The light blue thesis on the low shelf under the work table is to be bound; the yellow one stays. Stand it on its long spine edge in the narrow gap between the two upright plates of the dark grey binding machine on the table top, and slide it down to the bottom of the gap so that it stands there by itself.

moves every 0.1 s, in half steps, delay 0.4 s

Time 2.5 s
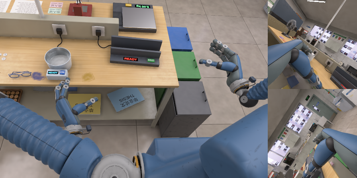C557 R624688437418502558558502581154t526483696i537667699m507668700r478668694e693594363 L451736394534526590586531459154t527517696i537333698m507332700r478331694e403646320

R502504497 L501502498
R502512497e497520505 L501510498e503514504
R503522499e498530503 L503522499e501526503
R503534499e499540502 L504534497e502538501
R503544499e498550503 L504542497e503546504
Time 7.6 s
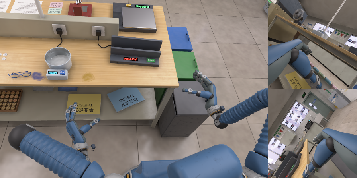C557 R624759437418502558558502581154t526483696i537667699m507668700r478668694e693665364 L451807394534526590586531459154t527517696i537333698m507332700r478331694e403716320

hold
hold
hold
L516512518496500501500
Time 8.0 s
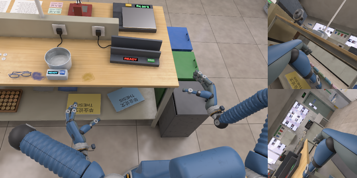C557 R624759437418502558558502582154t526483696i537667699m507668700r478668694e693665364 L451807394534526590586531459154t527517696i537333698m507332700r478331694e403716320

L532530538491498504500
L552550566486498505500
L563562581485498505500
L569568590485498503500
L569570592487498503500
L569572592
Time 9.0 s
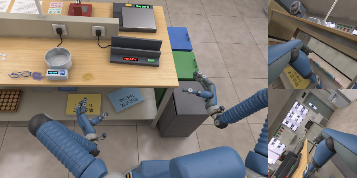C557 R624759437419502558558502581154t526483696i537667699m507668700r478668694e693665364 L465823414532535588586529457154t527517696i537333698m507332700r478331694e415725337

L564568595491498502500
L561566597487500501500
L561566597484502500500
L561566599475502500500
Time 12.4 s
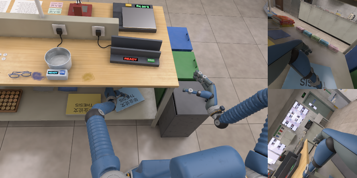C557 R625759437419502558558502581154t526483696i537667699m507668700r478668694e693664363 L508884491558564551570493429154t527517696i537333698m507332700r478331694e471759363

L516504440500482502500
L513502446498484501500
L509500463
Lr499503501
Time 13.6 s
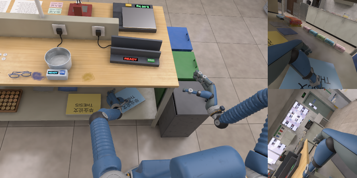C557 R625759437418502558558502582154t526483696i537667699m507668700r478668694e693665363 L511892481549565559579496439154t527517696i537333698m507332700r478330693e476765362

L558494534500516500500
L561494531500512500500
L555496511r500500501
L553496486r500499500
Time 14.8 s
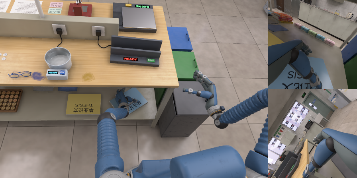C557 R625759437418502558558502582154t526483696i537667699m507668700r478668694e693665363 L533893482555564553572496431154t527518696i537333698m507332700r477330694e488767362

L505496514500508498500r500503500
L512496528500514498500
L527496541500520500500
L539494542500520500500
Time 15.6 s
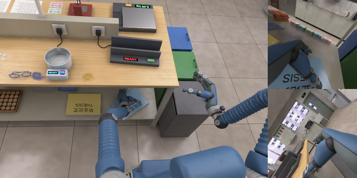C557 R625759437419502558558502581154t526483696i537667699m507668700r478668694e693665363 L538893485560564547565495425154t527518696i537333698m507332700r479333694e490769362

L526494467502492500500r500499500
L531494454500490500500e491484510
L541496442500490500500e489482510
L540496434498490500500r500503501
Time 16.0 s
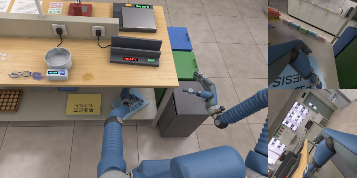C557 R625759437418502558558502582154t526483696i537667699m507668700r478668694e693664363 L545893488564565542559495419154t527518696i537333698m507332700r478332694e497774359

L541498430r500504501
L540496427499498498500
L536498428r500504501
L532498427499504496500
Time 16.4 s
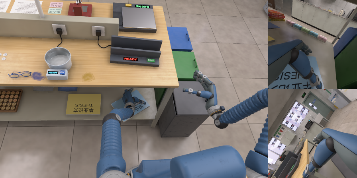C557 R625759437418502558558502582154t526483696i537667699m507668700r478668694e693665363 L550892481560565547564496424154t527518696i537333698m507332700r478329693e495769362

L525498436499506496500
L519496447r499503501
L512496466499506498500
hold
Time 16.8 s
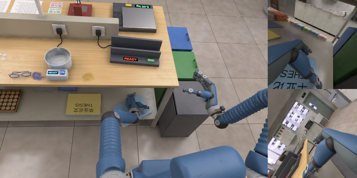C557 R625759437418501558558502582154t526483696i537667699m507668700r478668694e693665363 L557892469558565549567496426154t527517696i537333698m507332700r478331693e493766364

hold
hold
L505496487499500498500t500496501i500504501m500504500r500501500
L509494478499500496500t500489502i500511501m500512500r500500499
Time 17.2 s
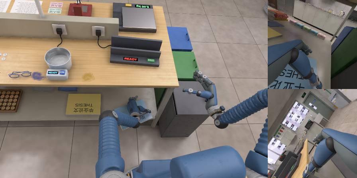C557 R625759437418502558558502582154t526483696i537667699m507668700r478668694e693665363 L560892460560565547565496424154t526518696i537333698m507332700r478332694e490764364

L510492474t500487501i500513501m500512500r501500500
L504486482t500486500i500512500m500512500r500501500
L499470498t500489500i500511500m500512500r500501501
L497458503499498498500t500488500i500511500m500512500
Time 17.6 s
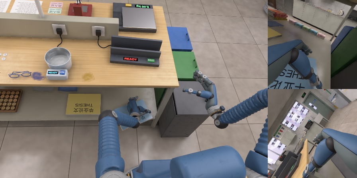C557 R625759437418502558558502582154t526483696i537667699m507668700r478668694e693665363 L560892460561564546564495423154t527515697i537336699m507335699r478331693e489764365

L496448489496492493500t500486500i500511500m500512500
L501446463494484484500t500487500i500511500m500512500
L502454431490478475500t500488500i500511500m500512500
L504462413489474467500t500490500i500511500m500512500
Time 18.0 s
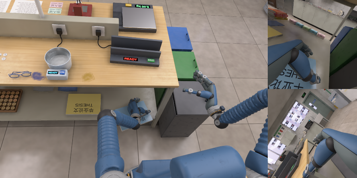C557 R625759437418502558558502582154t526483696i537667699m507668700r478668694e693665363 L561890457561564547564494423119t527498698i537354700m507352699r478330693e488763365

L504472406490472465500t500492500i500511500m500511500e447520479
L504476406490470463500t500494500i500505500m500505500
L500480412491470461500t499500500i500504500m500504500
L501482416491470461500t499500500
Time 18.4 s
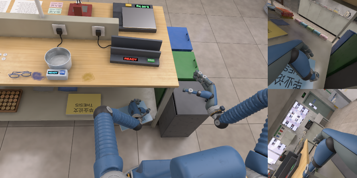C557 R625759437418501558558502582154t526483696i537667699m507668700r478668694e693665363 L561881450562560550571485431088t527481698i537368700m507368700r478331694e482756367

L500486422493470461500
L499488426492470463500t500499500
L498490432492470463500t500498500
L496492437494468464500
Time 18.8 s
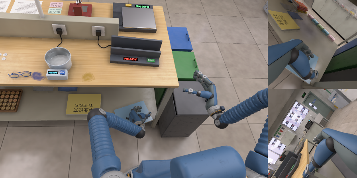C557 R625759437418501558558502582154t526483696i537667699m507668700r478668694e693665363 L562877435563551559577466446074t526476698i537376700m507376700r478331694e474759364

L500494440494468464500
L499496444496466464500t501500500i500502500m500501500
L498500448496466464500i500500499m500499500r500503500
L497504450496466464500t500499500i500502500m500501500r500512500
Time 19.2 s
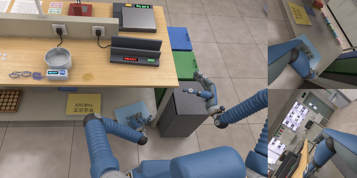C557 R625759437418502558558502582154t526483696i537667699m507668700r478668694e693665363 L561875423561542568577447463072t526475698i537377700m507377700r478331694e468765359

L497506454496466464500t500494499i500503499m500502499r500519500
L497508454498466465500t500489498i500506499m500504499r500523500
L494514457500466465500t500501500i500497500m500499500r500500499
L494520457500468465500r500522500
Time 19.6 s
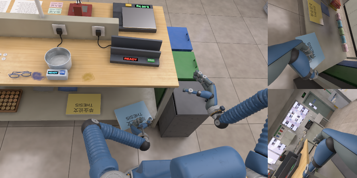C557 R625759437418502558558502582154t526483696i537667699m507668700r478668694e693665363 L561874414553532578570431481071t527474698i537378699m507377700r478334694e466772353

L489532458500468465500r500521500e499556444
L487544460500468465500r500521500
L480570464498468465500r500507500
L472592471500468465500
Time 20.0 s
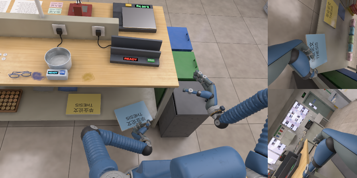C557 R625759437418502558558502582154t526483696i537667699m507668700r478668694e693665363 L560876407542524588557418495064t527469697i537380699m507379699r478351694e465781346

L465602481502470464500
L465596494504470464500
L468576505506470466500
L474558512507470469500
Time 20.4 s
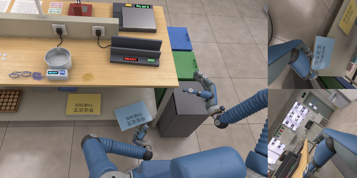C557 R625759437418502558558502582154t526483696i537667699m507668700r478668694e693665364 L557884401528517595538408505070t526473698i537377699m507377699r478375694e466791337

L480540514509472471500
L482526514510476476500
L489516512507482481500
L491510510505486487500
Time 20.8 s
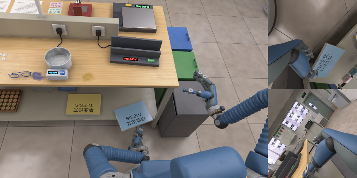C557 R625759437418502558558502581154t526483696i537667699m507668700r478668694e693665364 L550899401511507599516401505071t526473698i537377699m507377699r478376694e469800326

L496504507502492492500
hold
hold
hold
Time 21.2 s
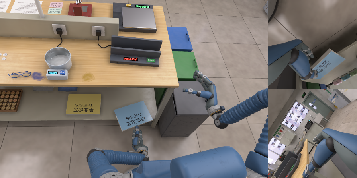C557 R625759437418502558558502582154t526483696i537667699m507668700r478668694e693665364 L547904403497499600502400499071t526473698i537377699m507377699r478376694e474805321

L498496500
L500496502t500497500i500504500m500504500r500505500
L499496514t500496500
L499498531t500496500i500504500m500504500r500506500
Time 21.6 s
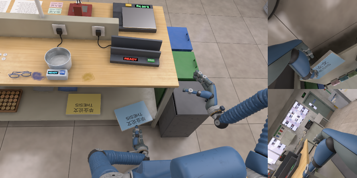C557 R625759437418502558558502582154t526483696i537667699m507668700r478668694e693665364 L546905404494499600500400499071t526473698i537377699m507377699r478376694e476806320

L498498543498502500500t500496500i500504500m500504500r500506499
L497498549t500496500i500504500m500504500r500506499
L497496547t500496500i500504500m500504500r500505500e506492516
L495496548t500496500i500504500m500504500r500504500e509494514
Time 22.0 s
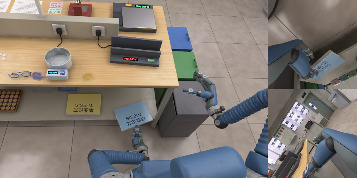C557 R625759437418502558558502581154t526483696i537667699m507668700r478668694e693665364 L546905405495499600500400499064t527471698i537380699m507381699r478380694e475806320

L498498545t500496500i500504500m500504500r500504500
L498498545t500496500i500504500m500504500r500505500
L499496541t500496500i500504500m500504500r500505500
L499494537t500496500i500504500m500504500r500505500
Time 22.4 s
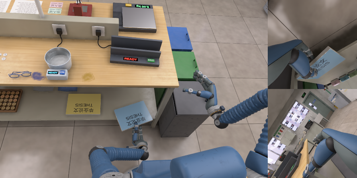C557 R625759437419502558558502581154t526483696i537667699m507668700r478668694e693665364 L546905413495499600500400499055t527466698i537385699m507386699r478387694e477804324

L498496524t499496500i500504500m500504500r500505500
Lt499496500i500504500m500504500r500505500
Lt500495500i500504500m500504500r500505500
Lt500495500i500504500m500504500r500505500
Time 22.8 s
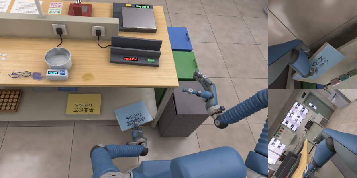C557 R625759437419502558558502581154t526483696i537667699m507668700r478668694e693665364 L545905421495499600500400499045t527461698i537390699m507391699r478393694e479803326

Lt500495500i500504500m500504500r500505500
Lt500495500i500504500m500504500r500505500
Lt500495500i500504500m500504500r500505500
Lt500495500i500504500m500504500r499500500
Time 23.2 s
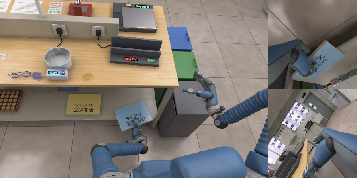C557 R625759437418502558558502581154t526483696i537667699m507668700r478668694e693665364 L545905423495500600500400500034t527456698i537396699m507396699r478400694e479803327

L502498499t500495500i500504500m500504500r500499500
L502496500500500500500t500495500i500504500m500504500
Lt499500500i500504500m499500500
Lt500499499i501500500r500501500
